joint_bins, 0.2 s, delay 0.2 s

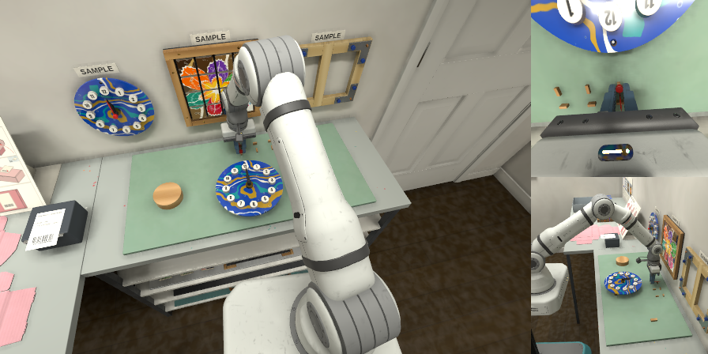R joints -14 53 84 0 42 8, 662 155 33, 0 0 -100, -11 99 0, 13. Torso joints 525. Base. Head -7 53. Camera -3 141 748, 59 -7 -80, -12 -99 0

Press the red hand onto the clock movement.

128 112 138 128 134 128 0 128 128 128 128 128 128
